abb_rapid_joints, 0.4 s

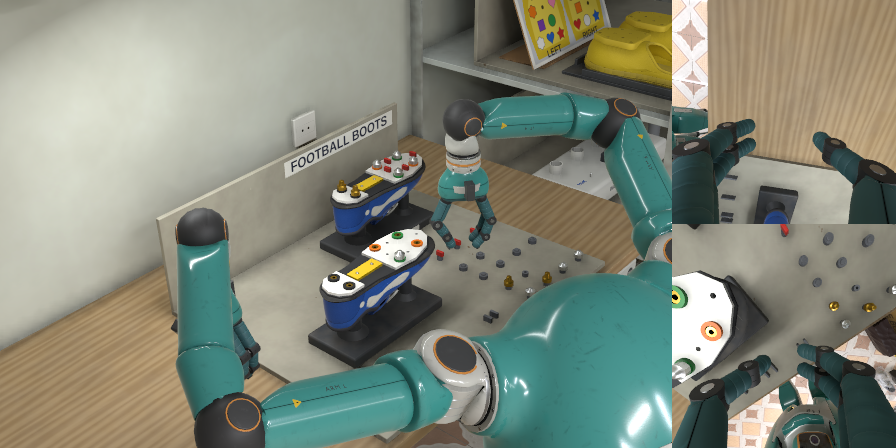R joints 138 57 -73 105 -64 99 11, 439 -66 171, -2 0 -100, -34 -94 0, 28, tips 0 -23 145, 12 23 147, -12 22 147. L joints 141 123 -83 114 -68 112 49, 349 458 177, 0 -1 -100, 91 41 0, 62, tips 0 40 145, 12 -39 146, -12 -39 147. Torso joints 334. Base. Camera -741 850 1076, 76 -42 -50, -51 -86 -5
T_ROB_R: MoveAbsJ [137.9,57.3,-72.7,104.6,-63.7,98.9,10.9], vmax, fine, tool0;
T_ROB_R: g_MoveTo 28.1;
T_ROB_R: Set_thumb [0.0,-22.9,145.3];
T_ROB_R: Set_index [11.5,22.6,146.8];
T_ROB_R: Set_middle [-11.5,21.9,146.6];
T_ROB_L: MoveAbsJ [141.3,122.5,-83.1,113.7,-67.8,111.9,49.0], vmax, fine, tool0;
T_ROB_L: g_MoveTo 62.3;
T_ROB_L: Set_thumb [0.0,40.4,145.1];
T_ROB_L: Set_index [11.5,-39.1,146.4];
T_ROB_L: Set_middle [-11.5,-38.9,146.6];
Set_torso [333.8];
Set_base [0.0,0.0,0.0];

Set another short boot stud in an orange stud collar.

T_ROB_R: MoveAbsJ [128.8,68.2,-66.9,117.2,-66.3,99.2,-34.4], vmax, fine, tool0;
T_ROB_R: g_MoveTo 28.3;
T_ROB_R: Set_thumb [0.0,-23.0,145.3];
T_ROB_R: Set_index [11.5,22.5,146.8];
T_ROB_R: Set_middle [-11.5,22.5,146.5];
T_ROB_L: MoveAbsJ [141.5,122.4,-82.8,113.6,-67.7,112.2,49.1], vmax, fine, tool0;
T_ROB_L: g_MoveTo 62.8;
T_ROB_L: Set_thumb [0.0,40.6,145.1];
T_ROB_L: Set_index [11.5,-39.4,146.4];
T_ROB_L: Set_middle [-11.5,-39.3,146.6];
Set_torso [332.2];
Set_base [0.2,-0.2,0.0];
